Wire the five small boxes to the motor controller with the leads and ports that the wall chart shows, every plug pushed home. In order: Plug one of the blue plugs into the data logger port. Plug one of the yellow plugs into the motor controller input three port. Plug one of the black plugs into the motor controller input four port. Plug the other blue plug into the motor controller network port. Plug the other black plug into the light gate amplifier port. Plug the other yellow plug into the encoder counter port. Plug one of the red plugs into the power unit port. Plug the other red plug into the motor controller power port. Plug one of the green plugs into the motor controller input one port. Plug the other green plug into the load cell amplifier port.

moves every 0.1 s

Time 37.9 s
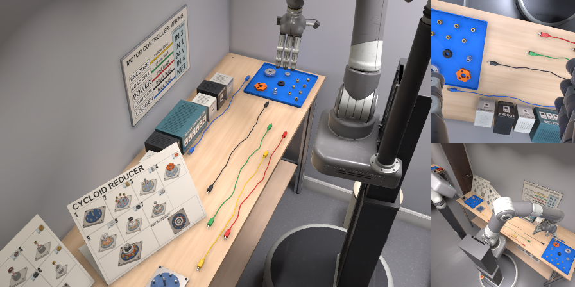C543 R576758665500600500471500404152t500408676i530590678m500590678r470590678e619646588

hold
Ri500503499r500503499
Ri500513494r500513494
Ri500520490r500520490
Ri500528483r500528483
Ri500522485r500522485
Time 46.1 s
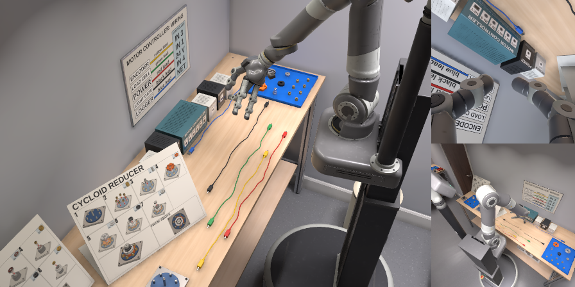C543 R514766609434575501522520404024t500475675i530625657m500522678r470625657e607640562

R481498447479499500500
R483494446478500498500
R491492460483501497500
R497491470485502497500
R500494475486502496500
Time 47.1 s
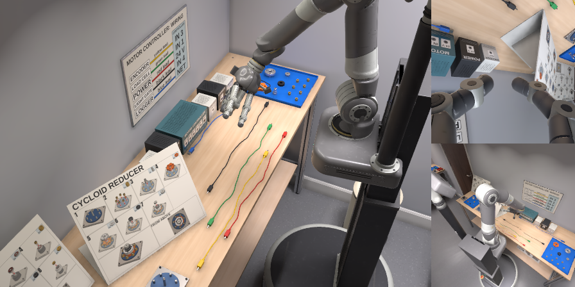C543 R510765579447578467513468406024t500475675i530625657m500522678r470625657e602640560

R510514499494503482500e473504488
R510512503496503484500e476504488
R510508504498503487500e481504489
R511506505499503487500e484504488
R510505506500504487500e485504487
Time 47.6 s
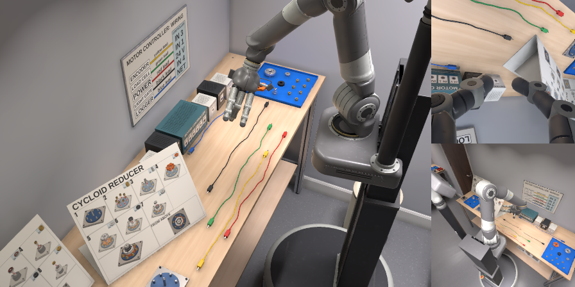C543 R516770581466587464499461408024t500475675i530625657m500522678r470625657e590643554

R510503506501504488500e486504486
R510501507502503488500e487504485
R510500507503504489500e488504485
R509499508503504489500e490504485
R509497508504504490500e491505485
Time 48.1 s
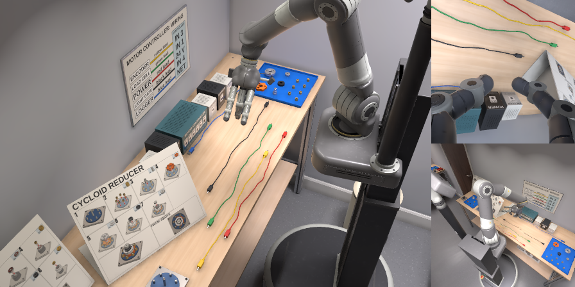C543 R522771585484594470482468407024t500475675i530625657m500522678r470625657e584645546

R509496508504504490500e492504485
R509495507504504491500e492504485
R508494508505504492500e494504485
R507493508505503492500e495505485
R507492507505504493500e495505486
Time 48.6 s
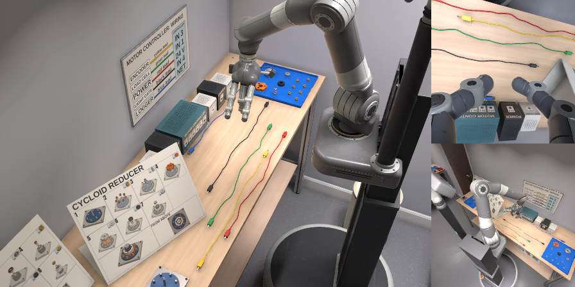C543 R527767590498598480470480407024t500475675i530625657m500522678r470625657e581647539

R506493507505504493500
R506492506505503494500
R505492506505503495500
R505492505504503495500
R505492505504503496500
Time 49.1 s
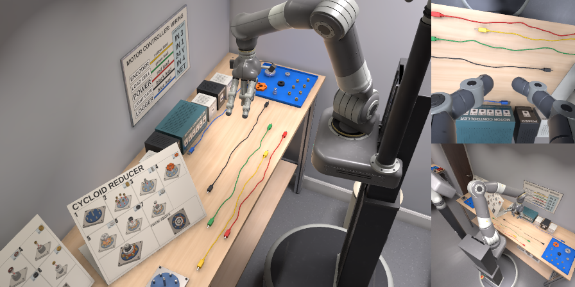C543 R530763593506599488463491408024t500475675i530625657m500522678r470625657e579649532

R503493504504503496500
R503494504503502497500
R502494503503502497500
R502495503503502498500
R502496502502501498500
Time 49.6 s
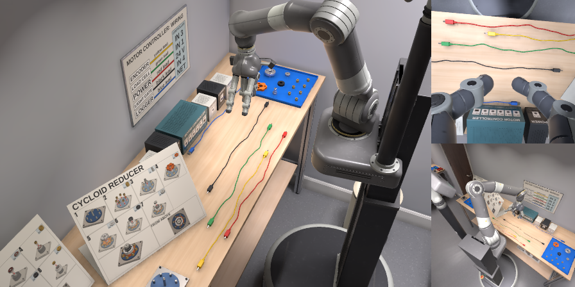C543 R532760595511599494459499409024t500475675i530625657m500522678r470625657e579650528

R502497501501501499500
hold
hold
hold
hold
R500504514500504500500
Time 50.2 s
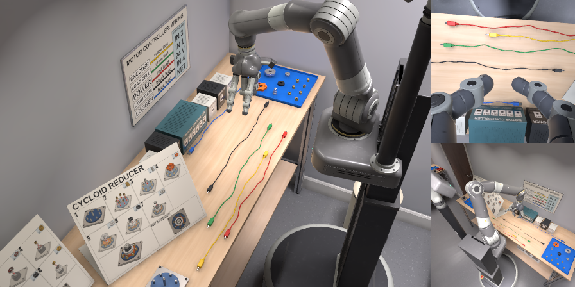C543 R532759595511599494458499409024t500475675i530625657m500522678r470625657e579650528

R500508528500508501500
R498511538500510502500e464515512
R499513544500511502500e451525509
R499514546500512502500e454525520
R499515548500512502500
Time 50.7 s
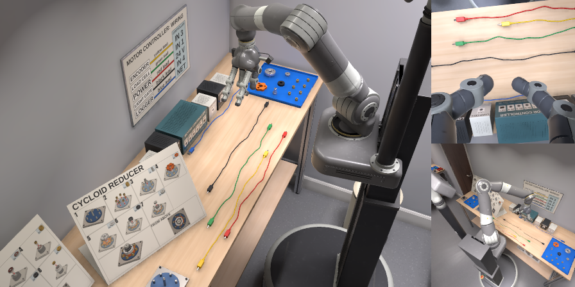C543 R532764613508599492443498418024t500475675i530625657m500522678r470625657e559659536

R500515550500512503500
R499515551500513503500
R498515550501513503500
R498515551501513503500
R499515551501513503500
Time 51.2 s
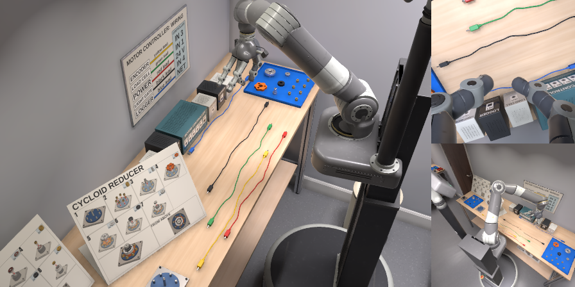C543 R531774643502599489424494436024t500475675i530625657m500522678r470625657e545669560

R499515551501513503500e492516546
R498514550501513503500
R498514550501513503500
R498515550502513503500
R498515551502513503500
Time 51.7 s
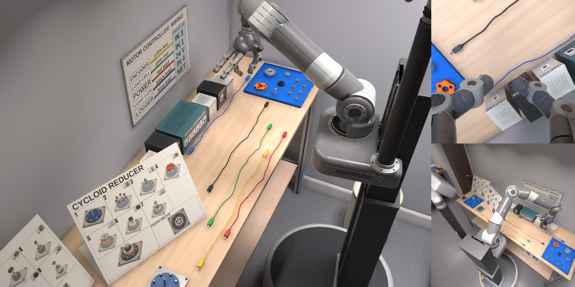C543 R531783671495599490410491456024t500475675i530625657m500522678r470625657e542681586

R499514551502513503500
R499515550502513503500
R498515550502513503500
R497514550502513503500
R497514550502513503500
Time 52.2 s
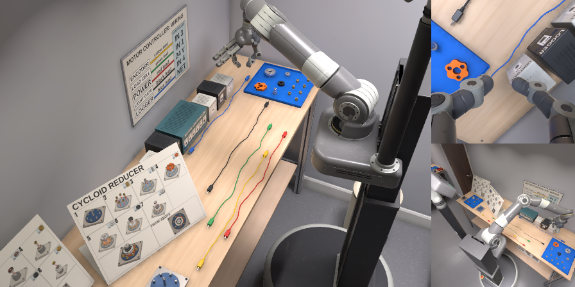C543 R531791699489599493403488480024t500475675i530625657m500522678r470625657e546696609

R497515550502513503500
R497520548503514503500
R497526544503515503500
R497535533503515503500
R497544521503515503500
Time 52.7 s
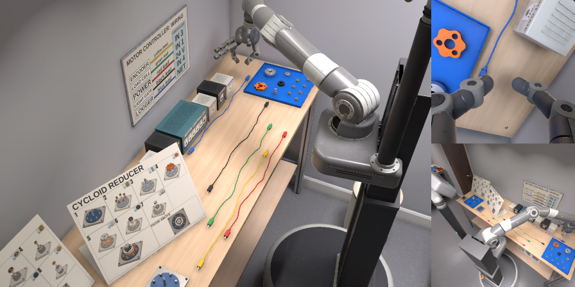C543 R530805724484599499401484506024t500475675i530625657m500522678r470625657e557716629

R496542511503513502500
R497533504503509502500
R498518501502505501500
R498506499
hold
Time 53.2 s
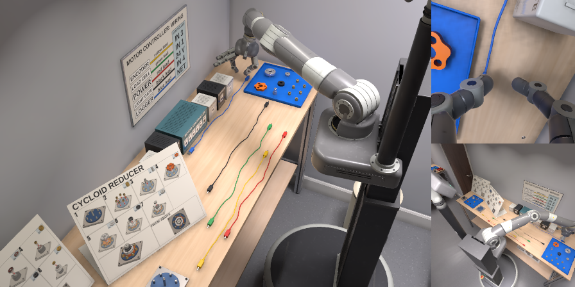C543 R530820727482598504404482521024t500475675i530625657m500522678r470625657e556724630

hold
hold
R500500500
R500502500500501500500
R499508501500505500500
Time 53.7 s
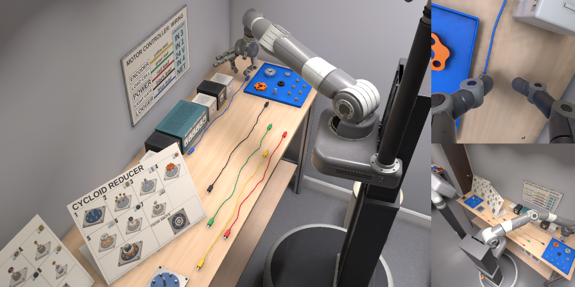C543 R529821727482598504404482522024t500475675i530625657m500522678r470625657e556724630

R499514503501509500500
R499519503501509500500
R499520501500507500500
R500517501500504500500
R498512500500501501500
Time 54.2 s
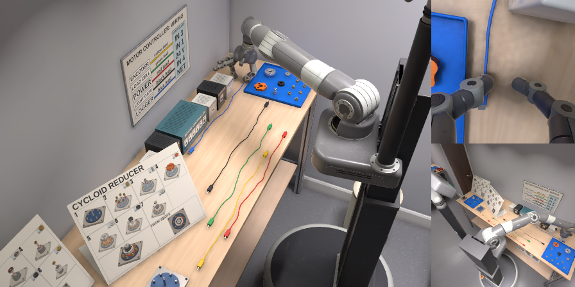C543 R529829728483598507408482534024t500475675i530625657m500522678r470625657e555730630

R494506497501500502500
R489502494501500503500t500500501
R486502493501500503500
R487502494501500503500
R486502493501500503500
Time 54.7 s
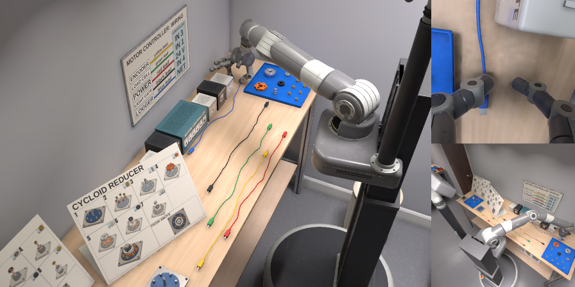C543 R524830726479597509409477533023t500475676i530625657m500522678r470625657e553729628

R489499494
R495489497500499500500
R504480502498499496500
R513479506496499490500
R518487508495498485500
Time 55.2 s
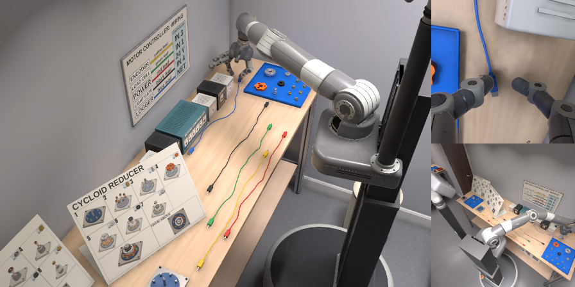C543 R525823726488599505406487532024t500475676i530625657m500522678r470625657e553727628

R516493507495498486500
R512495505496499490500
R507496502498499495500
hold
R499500499500500500500
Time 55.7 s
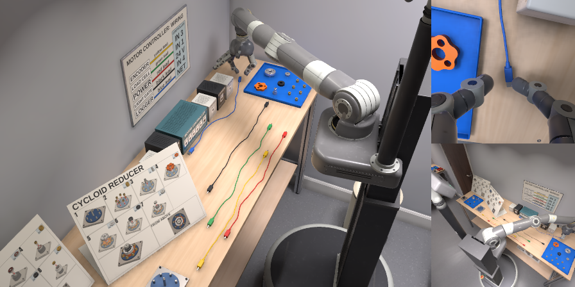C543 R530821728501600501405500531024t500475676i530625657m500522678r470625657e562735635

hold
R500501501500499500500
R499504501501495500500
R498507501503490500500
R496509501504486499500
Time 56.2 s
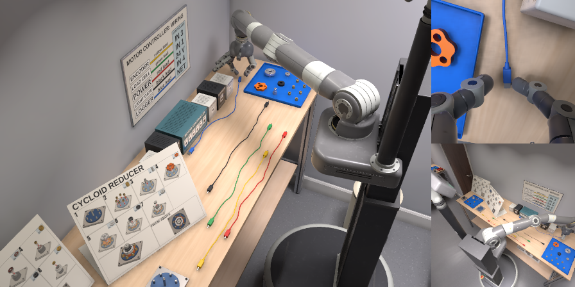C543 R530823728500600502403500524024t500475676i530625657m500522678r470625657e560735634

R495511501504483499500
R496514502504484499500
R496515501504487500500
R498516500503492500500
R499515500
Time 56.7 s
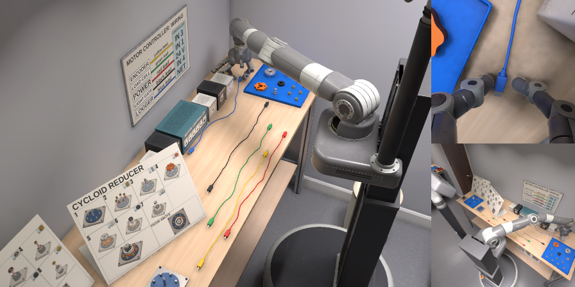C543 R528831729500600509400501498024t500475676i530625657m500522678r470625657e556738631

R500509500500499500500
hold
R499502500
Rt500505500m500495500
hold
Rt500505500m500495500
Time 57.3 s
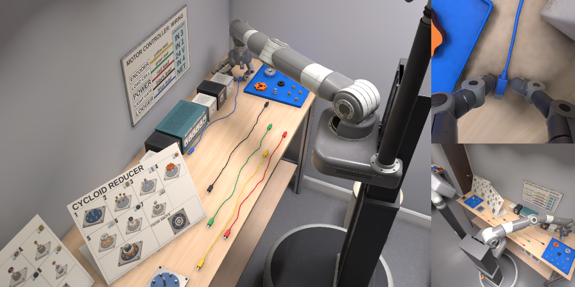C543 R528832729501600509400501497018t500477676i530625657m500519678r470625657e556739631

Rt500506500m500495500
Rt500506500m500495500
Rt500506500m500495500
Rt500503499m500497499
Rt500509496i500496503m500487494r500496503
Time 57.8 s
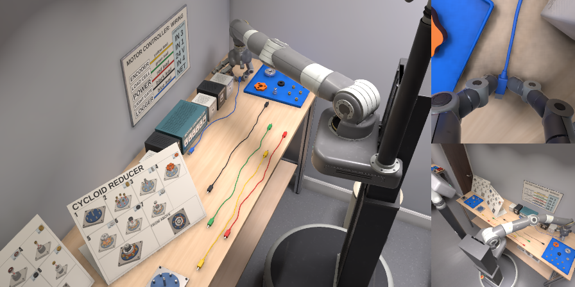C543 R528832729501600509400501497011t500481677i530625657m500515679r470625657e556739631

Rt500515493i500493506m500477489r500493506
Rt500518492i500493506m500474487r500493506
Ri500492506r500492506
Rt500518492i500492506m500474487r500492506
Ri500492506r500492506
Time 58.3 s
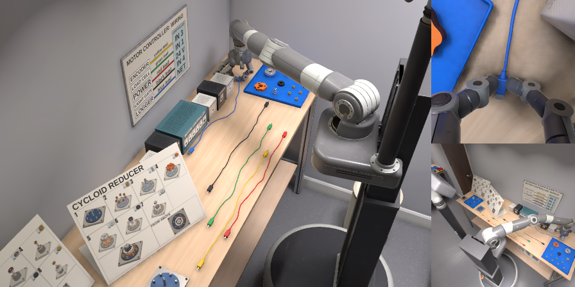C543 R528832729501600509400501497008t500482676i530614665m500513677r470614665e556739631

Ri500492505r500492505
Ri500492505r500492505
R500500500500500500500i500492505r500492505
Ri500492504r500492505
hold
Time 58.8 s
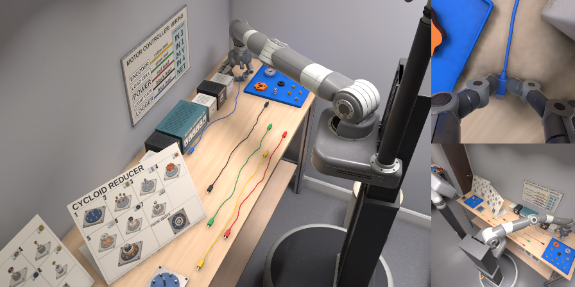C543 R528832729501600509400501497008t500482675i530602673m500513677r470603673e556739631

hold
Rt500513495i500498501m500480491r500499500
R499501500t500505498i500501500m500493497r500501499
R499502500t500499500i500502499m500501500r500502499
Rt500498500i500502499m500502500
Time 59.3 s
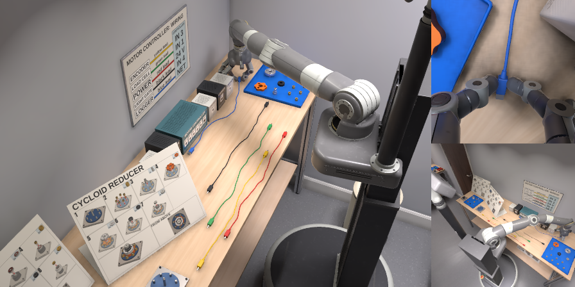C543 R527832729501600509400501497011t500481676i530600674m500515678r470601674e556739631

Rt500497500m500502500
hold
Rt500497500m500501500
hold
Rm500502500
Rt500497501
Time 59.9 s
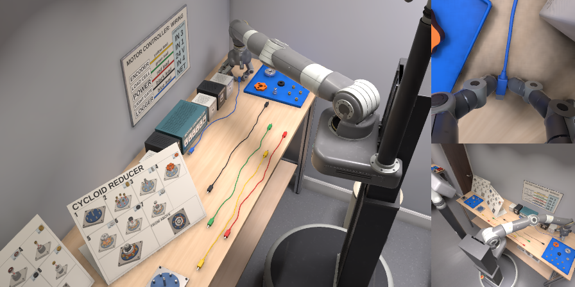C543 R527832729501600509400501497014t500480675i530600674m500517677r470601674e556739631

R501502499
R500503498
R500504498t500497501
R500504498t500497501
hold
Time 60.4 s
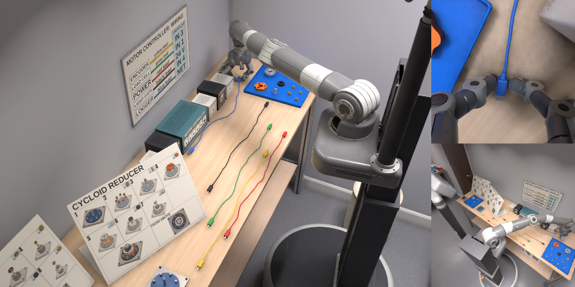C543 R527832729501600509400501497015t500479675i530600674m500517677r470601674e556739631

Rt500502501i500524483m500497501r500524483
hold
Rt500503501
Rt500504500m500495500
Rt500504500m500499500
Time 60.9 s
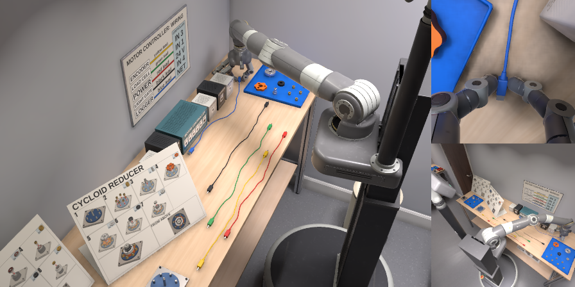C543 R528832729501600509400501498012t500481676i530620660m500516678r470623659e556739631

Rt500505498i500502498m500490496r500500499
Rt500512495i500496503m500481491r500496503
Rt500517492i500494505m500473486r500493506
Ri500492506m500475488r500493506
Ri500492506r500494504
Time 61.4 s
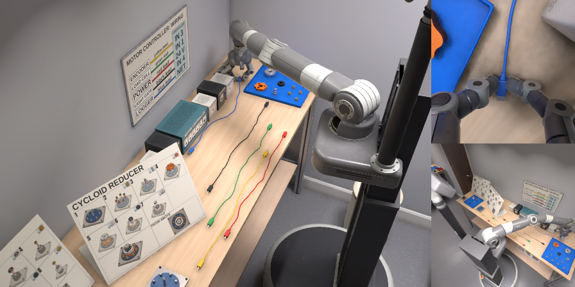C543 R528832728501600509400502497008t500483675i530616664m500514677r470615665e556739631

R498504499500500501500i500492505r500495504
Ri500492505r500495503
Ri500492505r500494504
R499498500500502501500i500492505r500495503
R499487501500507501500i500492504r500495503
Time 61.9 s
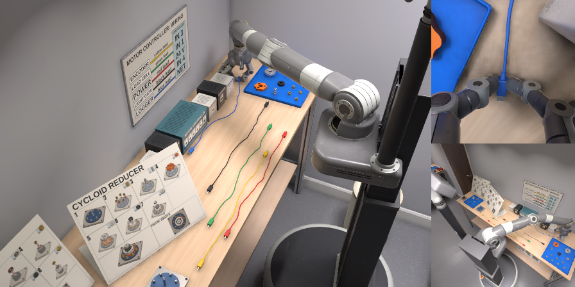C543 R528832728501600509400501498008t500483675i530604671m500514677r470606671e555738630

R500473501500508501500t500514494i500492504m500478490
R502462500t500512495i500493504m500482492r500497502
R503458499500501500500t500510496i500495503m500484493r500497501
R502457497t500506498i500496502m500490497
R504463491500495499500t500508497i500498500m500487495
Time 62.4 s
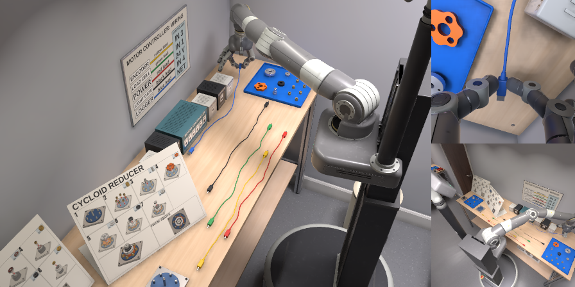C543 R528811728501600510400500504009t500482675i530594677m500514677r470600674e552725627

R509473481500488499500t500510496m500484493r500497501
R511484472500483499500t500509497m500486495r500495502
R511492470501482499500t500511496i500501500m500484493r500495502
R511497471501482499500t500512495m500481492r500496502
R511499471500482498500t500514494m500479490r500498501
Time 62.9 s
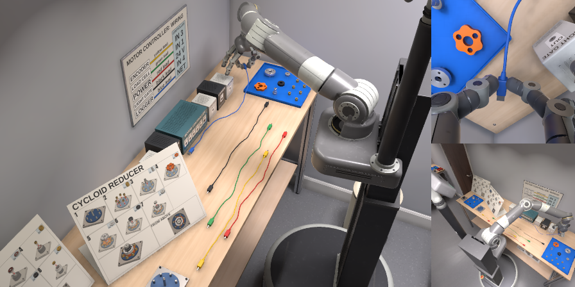C543 R534804713498599511404501472008t500482675i530594676m500514677r470595676e542708612

R510500471500482498500t500516493m500476489
R509501470500482499500t500517493m500475488
R507502470500483499500
R504505470501483499500
R502508470501482499500
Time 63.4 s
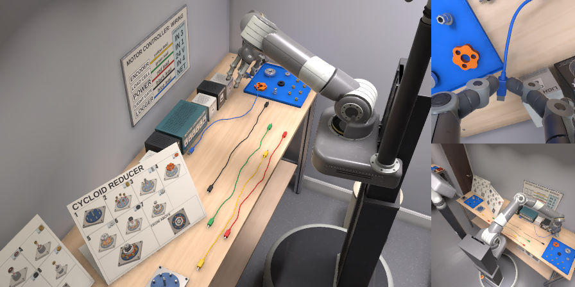C543 R538806696495599512419503442007t500483675i530594676m500513677r470595676e537699599

R499510470500482498500
R497513470500482498500
R495516469500482499500
R493517468500483499500
R493517469500483499500
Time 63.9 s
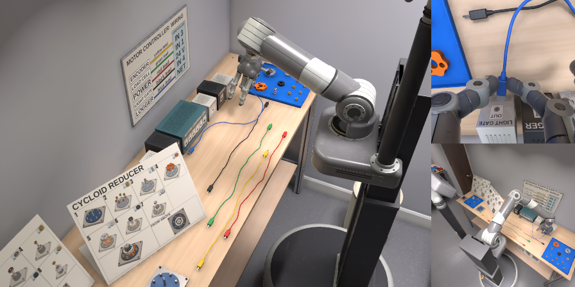C543 R535814679494599511443505418007t500483675i530594676m500513677r470595676e534695588

R491517470500482499500
R488518472501482500500
R483517481501486500500
R479513494500492500500
R482508502t500514494m500479490
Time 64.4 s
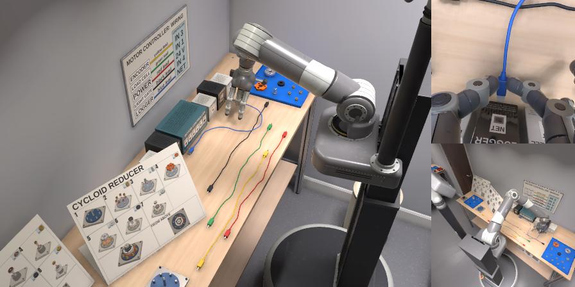C543 R526823670492599510466506406007t500483675i530594676m500513677r470595676e531697582

Rt500509497i500499500m500487495r500499501
R499500500500500500500t500507497m500489496r500498501
Rm500490496r500499500
Ri500501500
R494500502
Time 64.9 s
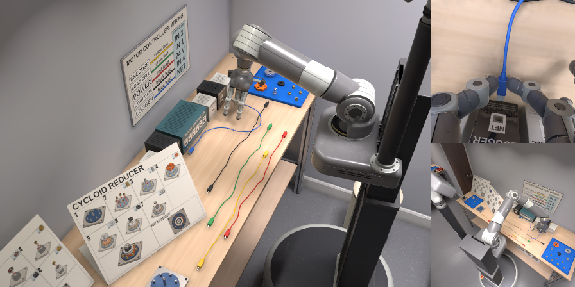C543 R525823670492599510466506406009t500482675i530594676m500514678r470593677e530698582

R485500506500499500500
R480500508
R480500508501499499500
R483500507
R487499505
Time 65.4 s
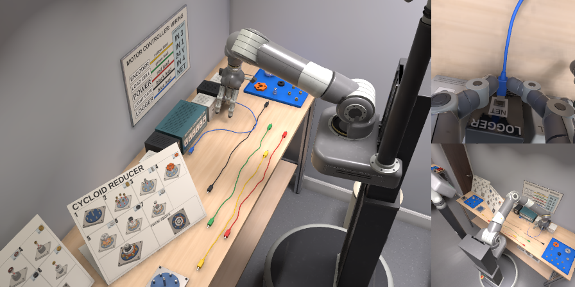C543 R515823674493599510467507406009t500482675i530594676m500514678r470593677e529702583

R492500504
R493500504
R494500503
R493500503t500508497m500488495r500501500
R493500503t500510496m500485494
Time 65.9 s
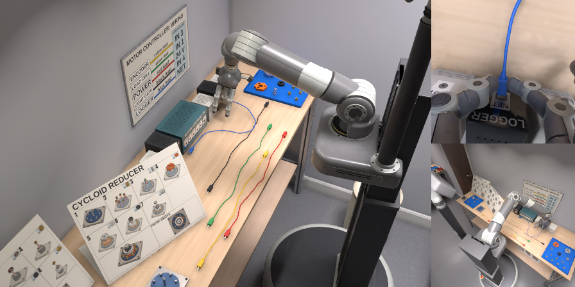C543 R513823676493599510467507406008t500482675i530594676m500514677r470594676e529704584

R495500502t500512495m500482492
Rt500513494m500480491
Rt500515494m500477490
Rt500517493m500475488
Rt500508497m500487495
R497500501t500499500m500500501
Rt500498500m500501500
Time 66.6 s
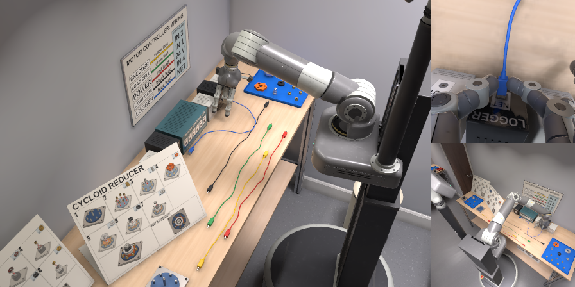C543 R512823676493599510468507406010t500482675i530594676m500515678r470595676e529704585

R498500500t500498500m500502500
Rm500501499
R499500499
R502501498498501502500
R505503496495501506500
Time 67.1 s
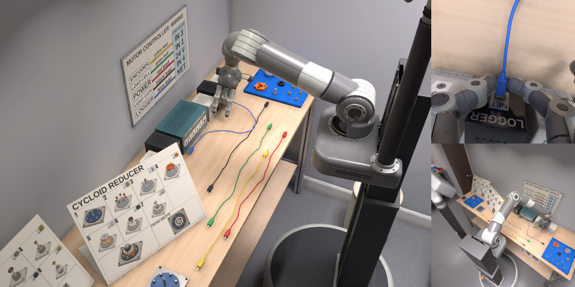C543 R513823675490599508467505406013t500480675i530594676m500516677r470594677e529703585

R508504495494500509500
R508504494494500509500
R506503495495500507500t500501500i500530481m500498500r500530481
R502502497t500505498i500525485m500492497r500525485
R500502499t500510496i500513492m500485494r500513492
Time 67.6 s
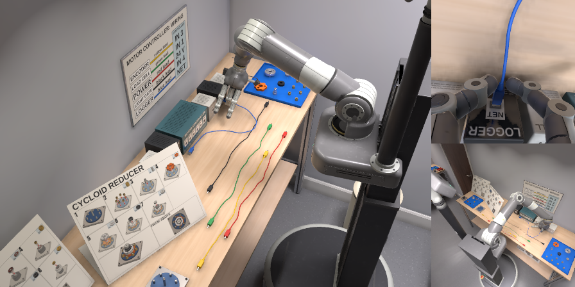C543 R515825673479598501468494406008t500481675i530617663m500512676r470617663e534699593

Rt500517493i500497502m500477489r500497502
R499500500t500517493i500492506m500478489r500492506
Rt500518493i500492505m500477488r500492505
R496499501t500519492i500492505m500476487r500492505
R493498501i500492505r500493504
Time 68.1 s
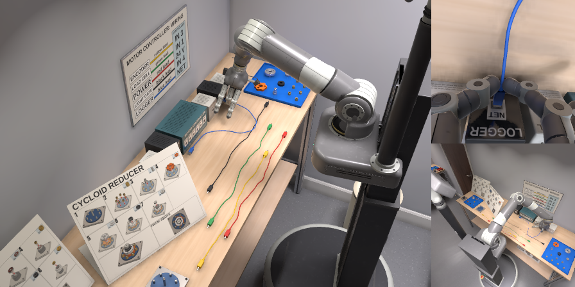C543 R515825673479598501467494406002t500484674i530606670m500509675r470606671e534699593

R491498502i500492505m500476487r500492504
R489498502r500493504
R487498503r500494503
R486498503r500495502
R489498502
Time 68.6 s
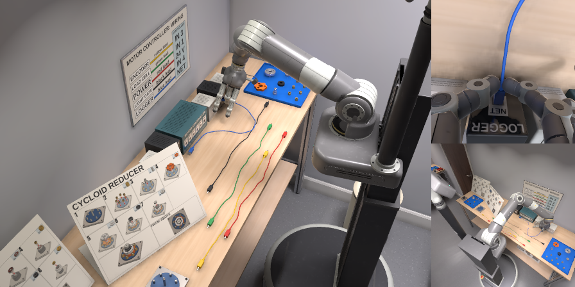C543 R514825674480598500466493406002t500484674i530600675m500509675r470597675e534700594

Rr500497501
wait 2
R494499501
R498500501m500476488
R499499501t500513495i500506496m500484492r500507497
Rt500503499i500514492m500498499r500520489
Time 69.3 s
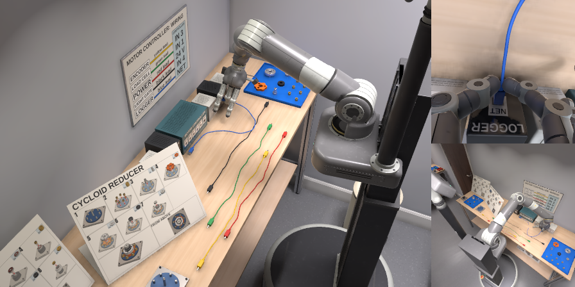C543 R514825674479598500467493406002t500484674i530600674m500509675r470596676e534700594

R499498500t500496501i500522485m500509503r500522486
R500497500t500495501i500519486m500511503r500522484
R503493499t500495501i500510492m500511503
R506488497t500493501i500505495m500508501
R509482492500500501500i500504496
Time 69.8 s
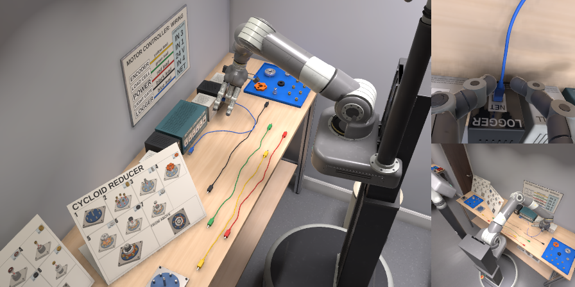C543 R515821674479598501468494406019t500478676i530621660m500521678r470623658e535697592

R508478485499499502500t500497500m500502500
R496476473498498505500i500503497e506475482
R483478463497497507500
R475486456497496508500
R474494454496496508500i500503497
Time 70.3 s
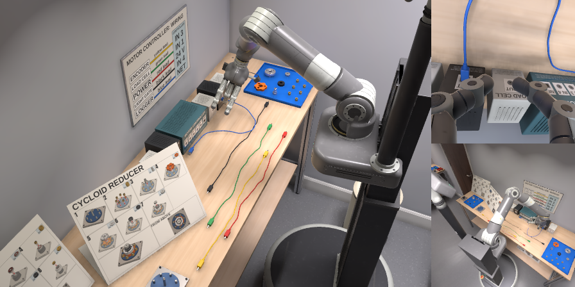C543 R510810657469595497473488405024t500475676i530620661m500523678r470624657e539683583

R475498453496496508500
R475500453496496508500i500503497
R474502452496496508500i500503497
R474505454496496509500i500506494e501495488
R475512456496496509500
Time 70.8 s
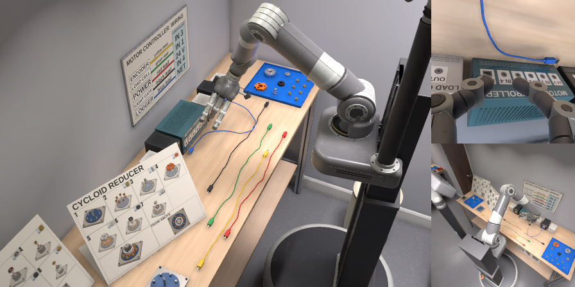C543 R496811631455588488482478404024t500475676i530617663m500523678r470624657e541677574

R478520459496496509500
R483522467497497507500
R488519478497498505500
R494511488498499503500
R499504497
